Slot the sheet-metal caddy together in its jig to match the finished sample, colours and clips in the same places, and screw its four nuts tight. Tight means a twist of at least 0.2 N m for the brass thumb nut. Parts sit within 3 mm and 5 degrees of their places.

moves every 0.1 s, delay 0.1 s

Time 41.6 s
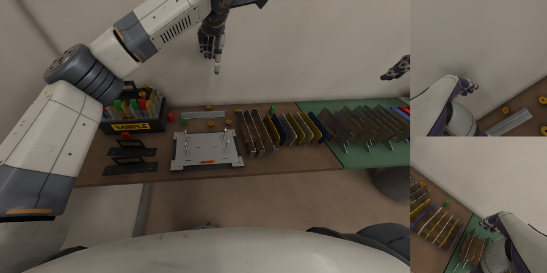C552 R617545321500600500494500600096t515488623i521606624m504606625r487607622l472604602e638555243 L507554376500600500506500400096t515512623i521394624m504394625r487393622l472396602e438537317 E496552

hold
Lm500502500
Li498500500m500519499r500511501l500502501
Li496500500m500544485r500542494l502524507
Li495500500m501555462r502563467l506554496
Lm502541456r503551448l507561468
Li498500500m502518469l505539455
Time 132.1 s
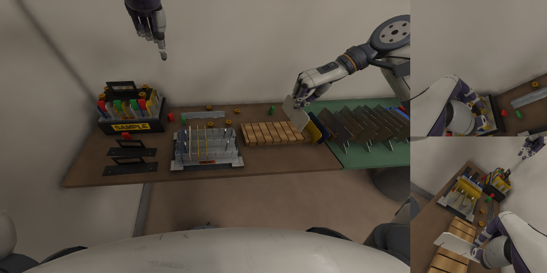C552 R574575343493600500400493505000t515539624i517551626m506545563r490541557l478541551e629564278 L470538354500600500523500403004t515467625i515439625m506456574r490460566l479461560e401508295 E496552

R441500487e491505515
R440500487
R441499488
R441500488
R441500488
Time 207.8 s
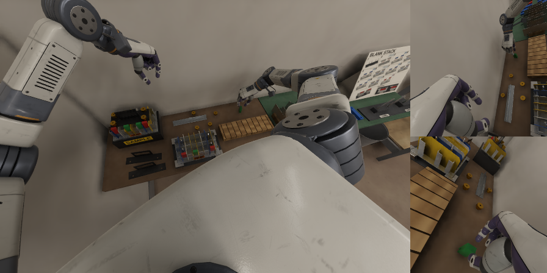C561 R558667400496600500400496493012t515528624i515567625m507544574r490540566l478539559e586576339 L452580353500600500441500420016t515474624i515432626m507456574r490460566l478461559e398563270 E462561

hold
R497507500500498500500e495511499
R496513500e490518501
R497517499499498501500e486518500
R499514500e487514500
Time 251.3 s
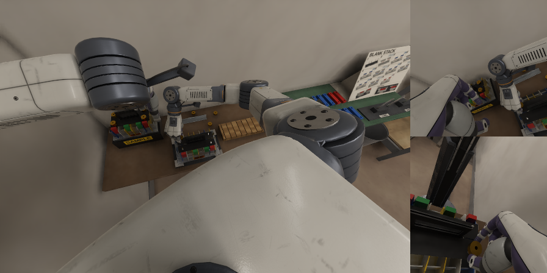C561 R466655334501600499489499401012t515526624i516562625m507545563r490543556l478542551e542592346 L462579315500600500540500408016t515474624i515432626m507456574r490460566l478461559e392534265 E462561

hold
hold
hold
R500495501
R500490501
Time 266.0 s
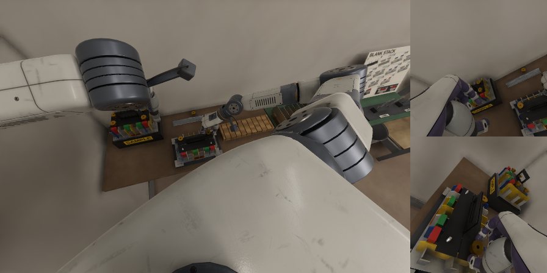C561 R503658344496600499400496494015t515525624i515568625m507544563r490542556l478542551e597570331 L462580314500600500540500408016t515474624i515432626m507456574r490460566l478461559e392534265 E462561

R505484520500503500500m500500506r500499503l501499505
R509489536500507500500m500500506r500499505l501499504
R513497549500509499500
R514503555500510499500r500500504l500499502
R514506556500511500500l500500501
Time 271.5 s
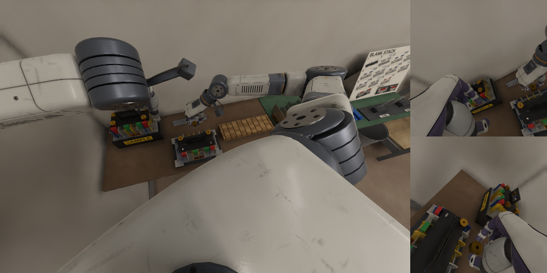C561 R483639343498600500402498480010t516528624i515564625m507545563r490542556l478542551e588574338 L462579315500600500540500408016t515474624i515432626m507456574r490460566l478461559e393534265 E462561

R470502451499487501500
R473514457499488500500
R480526468500490500500
R489532483
R497529494500498500500
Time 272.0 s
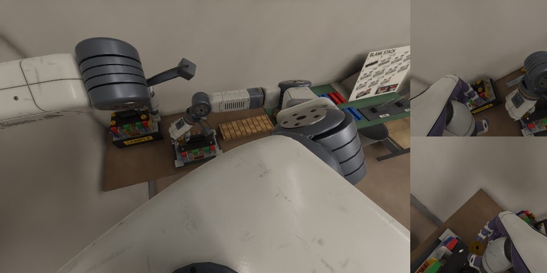C561 R470646322498600499408497460010t516528624i515564625m507545563r490542556l478542551e574588340 L462579315500600500540500408016t515474624i515432626m507456574r490460566l478461559e393534265 E462561

R500518499
hold
hold
hold
hold
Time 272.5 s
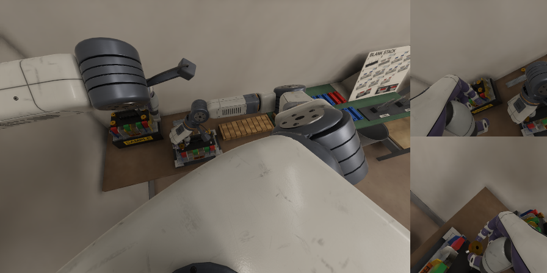C561 R470652321498600499409498459010t516528624i515564625m507545563r490542556l478542551e572592338 L462579314500600500540500408016t515474624i515432626m507456574r490460566l478461559e392534265 E462561

hold
R500501501
R499503501
R499503501499500500500
hold
R499501500
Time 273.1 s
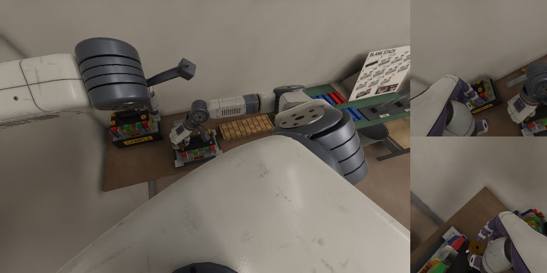C561 R469653321498600498409497459010t516528624i515564625m507545563r490542556l478542551e572592338 L462579314500600500540500408016t515474624i515432626m507456574r490460566l478461559e392534265 E462561

R500503500
R500504500
R500505500
R500505500
R500505500
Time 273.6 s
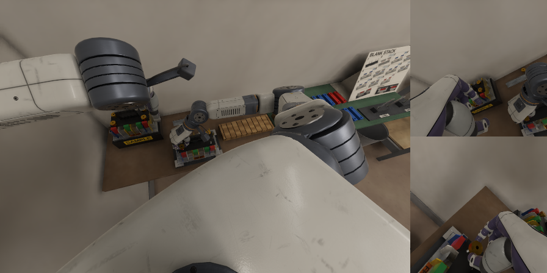C561 R469655321498600498409497459010t516528624i515564625m507545563r490542556l478542550e571593338 L462579314500600500540500408016t515474624i515432626m507456574r490460566l478461559e392534265 E462561

R500505500e499498501
R500505500
R500504500
R500505500
R500504500
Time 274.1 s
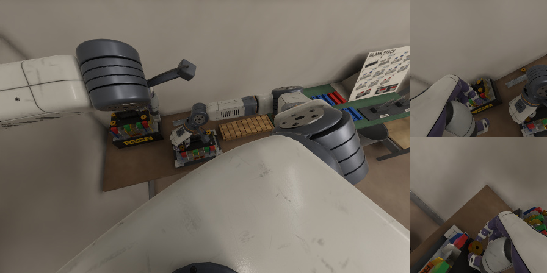C561 R469658321498600498409497459011t516528624i515563625m507545563r490542556l478542551e571593338 L462580315500600500540500408016t515474624i515432626m507456574r490460566l478461559e392534265 E462561

R500500500
hold
hold
hold
hold
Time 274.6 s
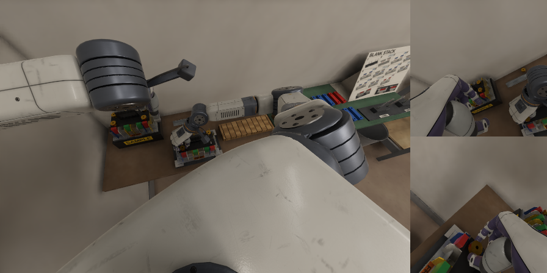C561 R469658321498600498409497459011t516528624i515563625m507545563r490542556l478542550e571593338 L462580314500600500540500408016t515474624i515432626m507456574r490460566l478461559e392534265 E462561

Rt499512497r500501500
Rt499511497i501490497
Rt500505499i501495499
Rt500499500i500501500r500499500
Rt500497500i500503500
Rt500496500i500504500
hold
Rt500499500i500503500m500499503r500499502l500499501
Rm500499506r500499506l500499503
Rr500500505l501498506
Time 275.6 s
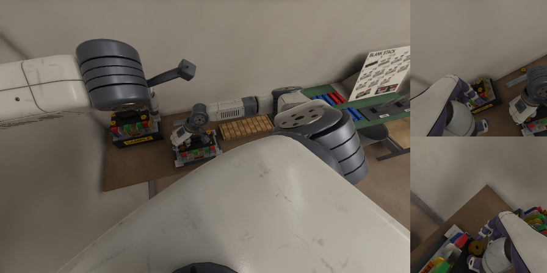C561 R469658321498600498409497459017t516524624i515568625m507544563r490542556l478542551e571593338 L462580314500600500540500408016t515474624i515432626m507456574r490460566l478461559e393534265 E462561

R500494500i500501500m499500506r500499503l501499504
R500485500t500497500i500503500m499500506r500500502
R500473504t500496500i500504500r500500503l500500502
R501463510501501500500
R504465524503502501500r500500502
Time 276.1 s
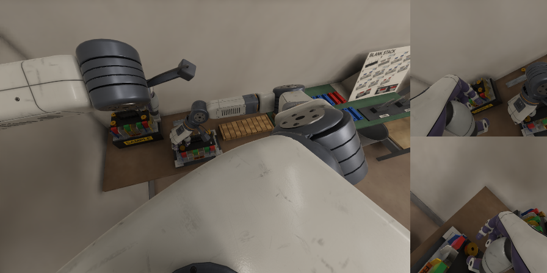C561 R469652322498600498409497460020t515522624i515572625m506543573r490541562l478540556e572591339 L462580314500600500540500408016t515474624i515432626m507456574r490460566l478461559e393534265 E462561

R506475540506503502500m500500501r500500502l500500502
R507487550507504503500
R508494555508504503500r500499501l501500501
R508499556508504503500r500499501
R508500555508504503500l501499501
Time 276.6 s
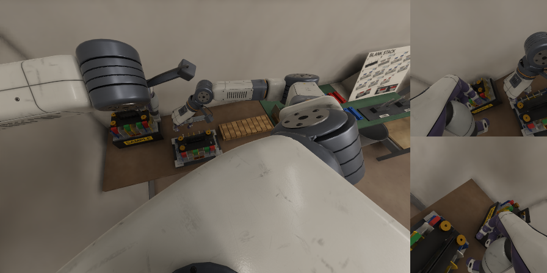C561 R472641343494599509407497464023t515520624i515574625m506543574r490541565l478540559e577582341 L462580314500600500540500408016t515474624i515432626m507456574r490460566l478461559e392534265 E462561

R508500556508504503500
R508500555508504503500
R508501556508504502500
R508502555509504502500
R507508552508504502500
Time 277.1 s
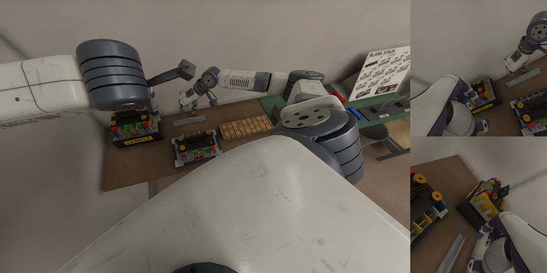C561 R476641373490597523404497471023t515520624i515574625m506543574r490540566l479539560e578580342 L462580315500600500540500408016t515474624i515432626m507456574r490460566l478461559e392534265 E462561

R506516550508504502500
R505530538507503502500e488512500
R503545520505502501500e487517497
R502554507
R500555501
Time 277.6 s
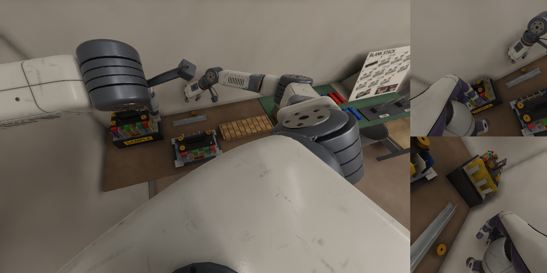C561 R479653395489593535403497476023t515520624i515574625m506543574r490540566l479539560e572586342 L462580314500600500540500408016t515474624i515432626m507456574r490460566l478461559e393534265 E462561

R500545499
R500535499
R500521499
R500509499
hold
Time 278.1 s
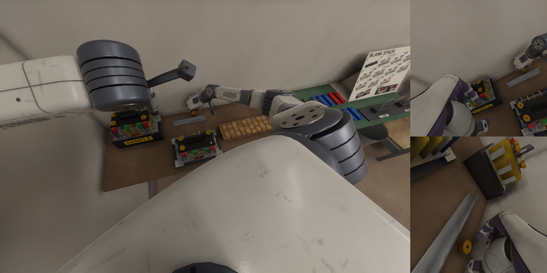C561 R479674395489593535403498476023t515520624i515574625m506543574r490540566l479539560e565597338 L462580314500600500540500408016t515474624i515432626m507456574r490460566l478461559e393534265 E462561

hold
R500505499
R501510499501501500500
R500513498
R500512499
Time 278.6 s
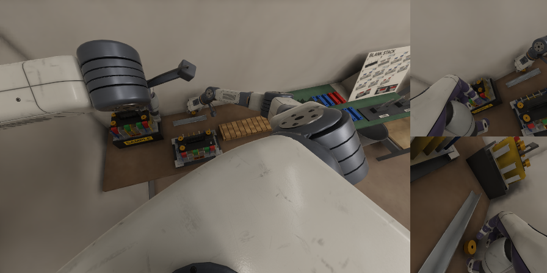C561 R480677395489593536403498477023t515520624i515574625m506543574r490540566l479539560e564598338 L462580314500600500540500408016t515474624i515432626m507456574r490460566l478461559e393534265 E462561

hold
R500502500
hold
Rt500504500i500496500
R500500500
Ri500496500
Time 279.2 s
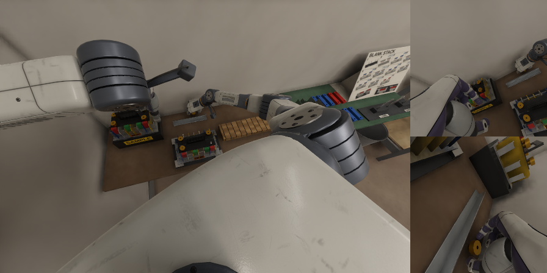C561 R480680394489593536403498477020t516522624i515572625m506543574r490540566l479539560e563600337 L462580314500600500540500408016t515474624i515432626m507456574r490460566l478461559e392534265 E462561

Rt500503500i500495500
Rt499503500
Ri499495500
Rt500503500i500495500
Rt500503500i500495500
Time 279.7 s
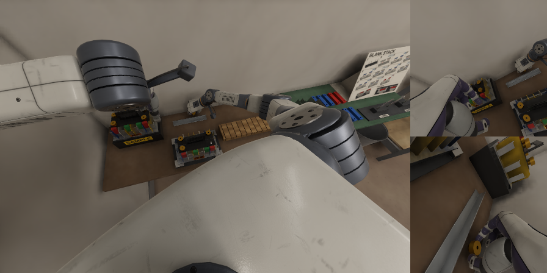C561 R480680394489593536403498477013t515526624i515566626m506543574r490540566l479539560e563600337 L462580314500600500540500408016t515474624i515432626m507456574r490460566l478461559e392534265 E462561

Rt500503501i500499500
Rt500502500i500496499
Rt501507498i501491497m500500498r500501498l500500498
Rt501512496i502486495m500500497r500500497l501500497
Ri502487496m500500497r500500497
Rt501513497m500500497r500500497l501501497
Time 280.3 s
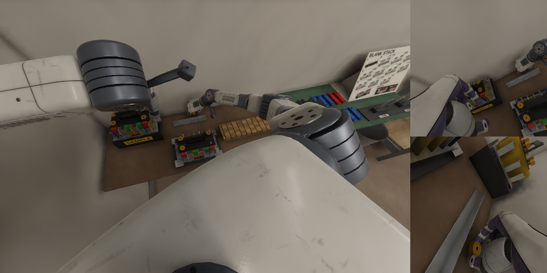C561 R480680394489593536403498477010t515527624i515563625m506543573r490540565l479539558e563600337 L462580314500600500540500408016t515474624i515432626m507456574r490460566l478461559e392534265 E462561

R500495500m500500497r500500497
R500487500m500500497r500500497l500500498
R500475500m500500497r500500497l500500498
R500463500e516479509
R500453500m500500497r500501497l500501498e518474511
